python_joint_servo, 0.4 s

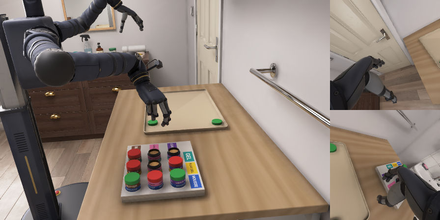R joints 74 83 -87 127 -135 97 -66, 413 -451 83, 2 -3 -100, 35 -94 4, 50, tips 15 14 124, 24 79 126, 7 79 125, -10 40 66, -21 40 59. L joints 91 61 -56 117 75 -98 50, 495 269 320, 0 0 -100, -100 0 0, 96, tips 15 12 123, 21 -106 124, 4 -106 125, -13 -107 122, -28 -104 102. Torso joints 680. Base. Camera 183 -1261 467, 28 88 -38, 95 -32 -6
right.servo_j([1.289, 1.456, -1.515, 2.215, -2.357, 1.693, -1.145])
right.gripper.move(0.050)
right.move_thumb(0.015, 0.014, 0.124)
right.move_index(0.024, 0.079, 0.126)
right.move_middle(0.007, 0.079, 0.125)
right.move_ring(-0.010, 0.040, 0.066)
right.move_little(-0.021, 0.040, 0.059)
left.servo_j([1.583, 1.064, -0.979, 2.039, 1.317, -1.719, 0.866])
left.gripper.move(0.096)
left.move_thumb(0.015, 0.012, 0.123)
left.move_index(0.021, -0.106, 0.124)
left.move_middle(0.004, -0.106, 0.125)
left.move_ring(-0.013, -0.107, 0.122)
left.move_little(-0.028, -0.104, 0.102)
torso.move(0.680)
base.move(0.000, 0.000, 0.000)

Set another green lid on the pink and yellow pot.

right.servo_j([1.336, 1.158, -1.564, 2.249, -2.254, 1.929, -0.842])
right.move_thumb(0.015, 0.014, 0.125)
right.move_middle(0.007, 0.080, 0.125)
left.servo_j([1.581, 1.065, -0.979, 2.040, 1.317, -1.718, 0.867])
